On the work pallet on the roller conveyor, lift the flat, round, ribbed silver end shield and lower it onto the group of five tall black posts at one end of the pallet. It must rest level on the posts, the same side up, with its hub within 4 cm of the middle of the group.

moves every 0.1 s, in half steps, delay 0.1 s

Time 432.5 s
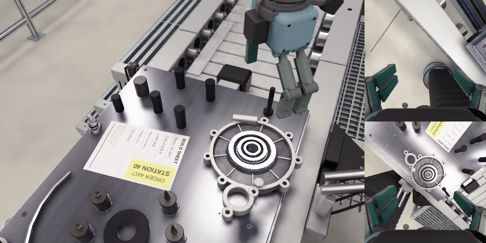C550 R526588339500600500469500595120e573529377 L502631177500600500469500595120e557591195

hold
R499522502501492498500
R497560505504482493500
R495586506505474491500
R494596508506472492500
R494600508506472492500 L500500500
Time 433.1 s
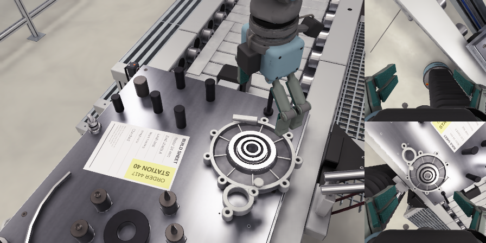C550 R525605341506600504453499588120e564539380 L502631177500600500469500595120e557591195

R495592504505472494500
R498580504505472494500
R498568504506472492500
R495548502503478495500
R495530502501486498500
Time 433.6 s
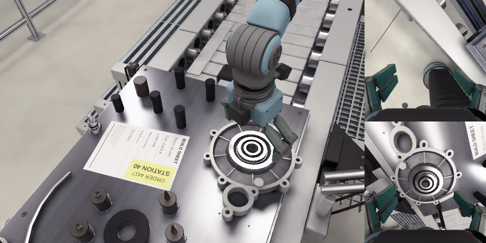C550 R524627342513598512432500573120e552538373 L502631177500600500469500595120e557591195

R497516501500492500500
hold
hold
hold
R500504500
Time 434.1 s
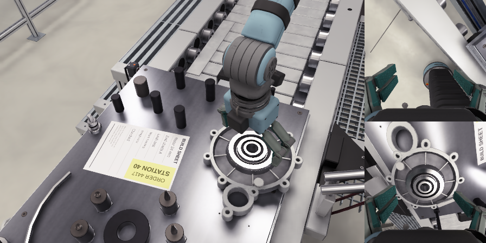C550 R524629342513598512430500571120e551538372 L502631177500600500469500595120e557591195

R502522501
R502538501
R502538501
R502530501
R500516500
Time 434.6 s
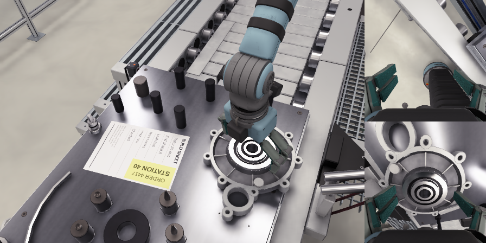C550 R524637343513598512430500571120e546541370 L502632177500600500469500595120e557591195

hold
hold
R503500499500498500460
R503500499500498500460
R500500500500500500460
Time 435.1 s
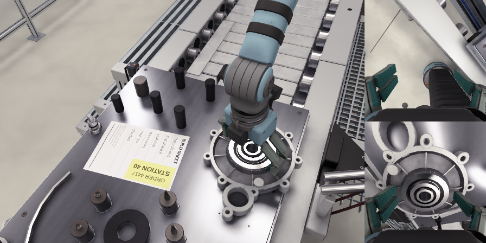C550 R524638342513598512429500570109e546541370 L502631177500600500469500595120e557591195

R500500500500500500460
R500500500500500500490
R500500500500500500490
R500500500500500500490
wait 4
R500484500
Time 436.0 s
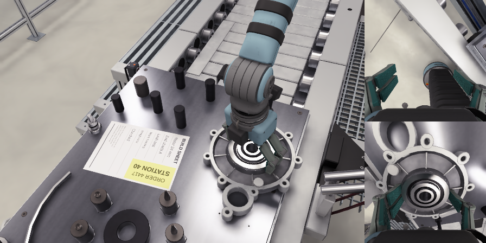C550 R524638342512598512429500571099e546541370 L502631177500600500469500595120e557591195

R500468500
R500446500
R498434504
R492436511
R483442520
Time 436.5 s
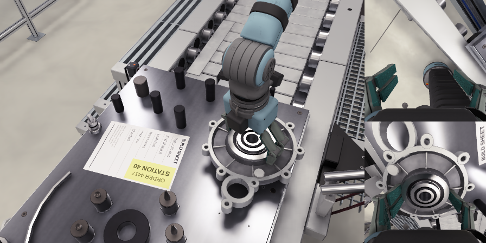C550 R523626344513598512429501570099e554540374 L502632177500600500469500595120e557591195

R480458521
R481462519
R489474512
hold
R502494496
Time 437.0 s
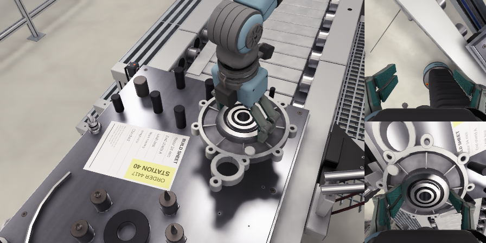C550 R519618348513598512429501571099e556539376 L502632177500600500469500595120e557591195

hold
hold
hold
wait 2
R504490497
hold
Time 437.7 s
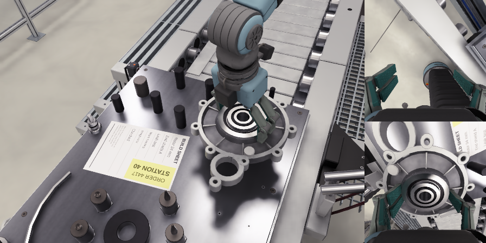C550 R519618348513598512429501571099e556539375 L502632177500600500469500595120e557591195

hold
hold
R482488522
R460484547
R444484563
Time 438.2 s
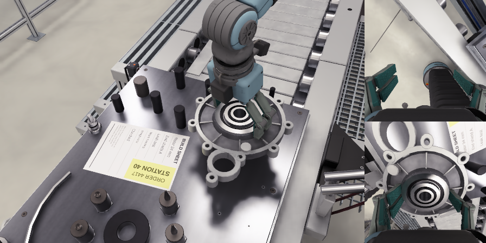C550 R515617353514598511429502570099e556540376 L502632177500600500469500595120e557591195

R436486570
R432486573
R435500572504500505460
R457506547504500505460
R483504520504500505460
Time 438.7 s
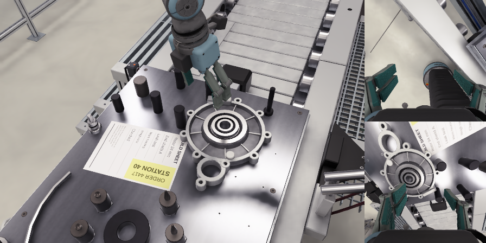C550 R499616371514598511429502571072e548539370 L502632177500600500469500595120e557591195

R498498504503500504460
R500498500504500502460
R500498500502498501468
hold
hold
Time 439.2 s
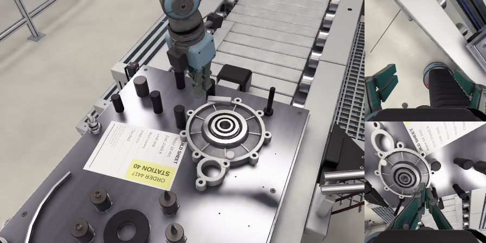C550 R499616371512599512429500570000e548539370 L502631177500600500469500595120e557591195

R514514487500500500540
R528528472500498500540
R537536465500498500540
R541540461500498500540
R537536465498498499540
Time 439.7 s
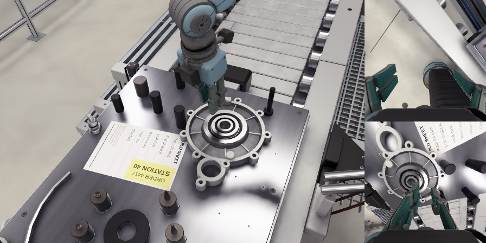C550 R506624364512598513428499569047e551542374 L502631177500600500469500595120e557591195

R528528472498498499540
R521520482498500499540
R515514488498500499540
R508506493498500499525
hold
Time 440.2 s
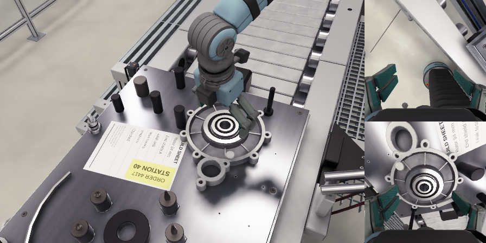C550 R511629359511599513427500569120e553546377 L502631177500600500469500595120e557591195

hold
hold
hold
R499500502
hold
hold
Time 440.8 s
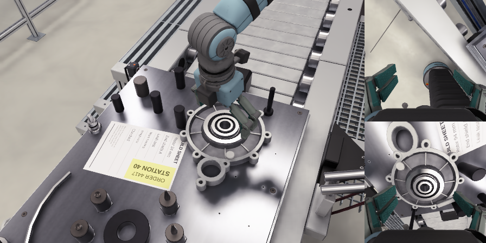C550 R511629359512599512427500569120e552546376 L502632177500600500469500595120e557591195

R500500500
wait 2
R503520499
R504540500
R504540502
R502528501500502500500
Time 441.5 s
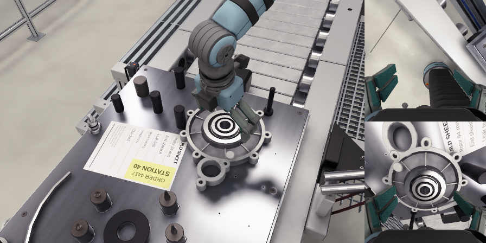C550 R511635360512598513427500569120e550547375 L502631177500600500469500595120e557591195

R501516498
R501504498500500500500
hold
R500498500500500500460
R500500500500500500460
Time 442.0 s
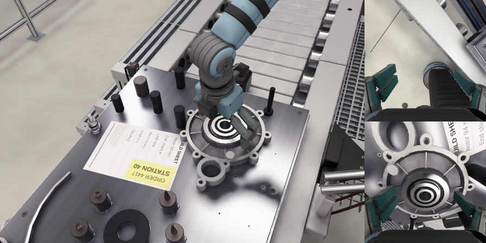C550 R512638359513598513428500569120e549547374 L502632177500600500469500595120e557591195

R500500500500500500460
R500500500500500500460
R500500500500500500490
R500500500500500500490
R500500500500500500490
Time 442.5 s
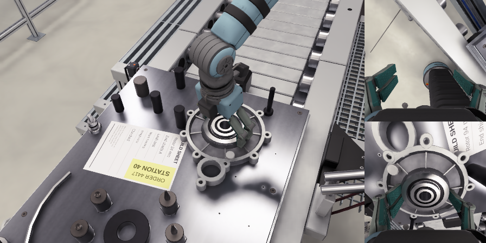C550 R512638359513598513428500569099e549547374 L502631177500600500469500595120e557591195

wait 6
R501486498
R502470496
R505452496
R505434496
R505428496
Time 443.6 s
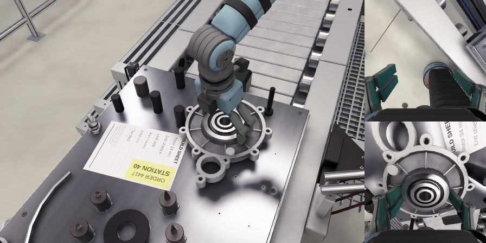C550 R512631359513598512428501569099e553546377 L502632177501600500469500595120e557591195

R504434497
R501448498
R500462500
R500476500
hold
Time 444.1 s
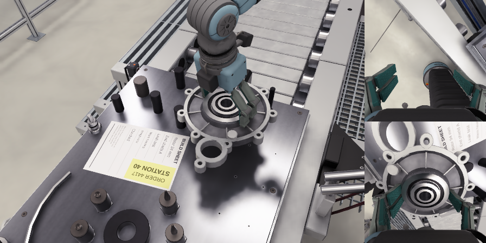C550 R512618359513598512428501569099e556543377 L502632177500600500469500595120e557591195

hold
hold
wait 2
R503490495
hold
hold
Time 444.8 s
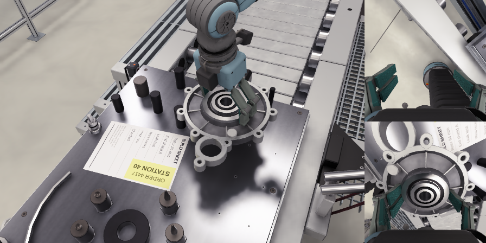C550 R512618359513598513428500569099e556542377 L502632177500600500469500595120e557591195

R504490497
hold
hold
R480490521
R457486543
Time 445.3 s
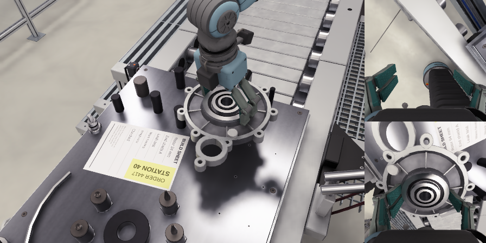C550 R510617361513598512428501569099e555542376 L502631177500600500469500595120e557591195

R441484557
R434484565
R437486564
R443490556
R450494548
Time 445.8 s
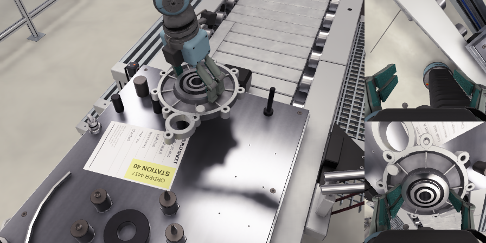C550 R494617377514598510428503569099e543540366 L502632177500600500469500595120e557591195

R459500539
R472510528
R482518518
R492514507503500504500
R500508500
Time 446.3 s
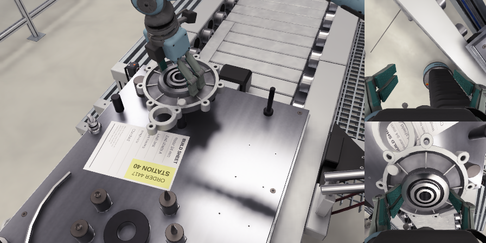C550 R486622384513598512428501569099e534547360 L502632177500600500469500595120e557591195

hold
hold
R501498498
hold
R500504500500500500521
hold
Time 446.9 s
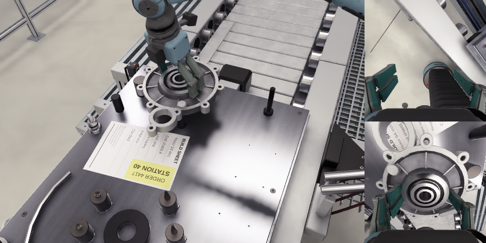C550 R487622384512598512428500569099e534547360 L502631177500600500469500595120e557591195

hold
hold
hold
hold
R503496499
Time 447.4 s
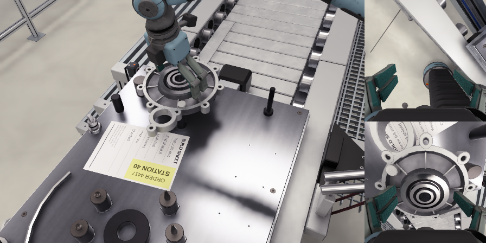C550 R486623384512598512428500569120e534547360 L502632177500600500469500595120e557591195

R501478498
R502456496
R502436492
R504426488
R506426485
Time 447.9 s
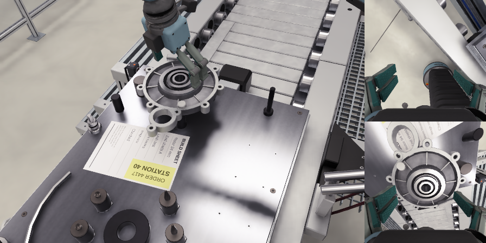C550 R487610383512599512428500569120e537541361 L502632177500600500469500595120e557591195

R504432484
R502448488
R503466490
R503482495
hold
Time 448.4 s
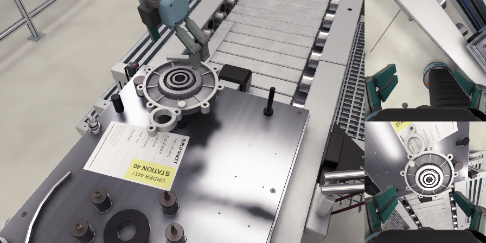C550 R488597380512598513428500569120e539536359 L502632177500600500469500595120e557591195

hold
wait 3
R500500500
R499500502
hold
hold
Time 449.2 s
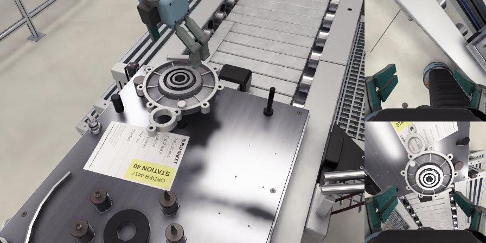C550 R487597380512598512428500569120e539536358 L502631177500600500469500595120e557591195

hold
hold
hold
hold
hold
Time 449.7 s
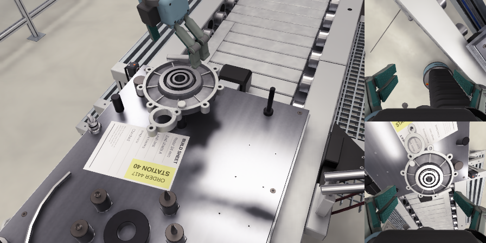C550 R487597380512598513428500569120e539536358 L502631177500600500469500595120e557591195

hold
hold
hold
hold
hold
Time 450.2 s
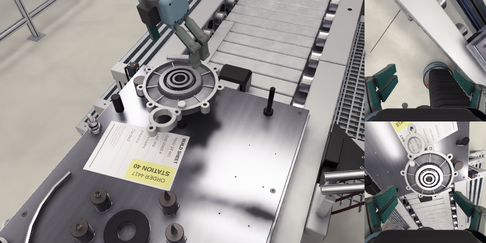C550 R487597380512598512428500569120e539536358 L502631177500600500469500595120e557591195

done
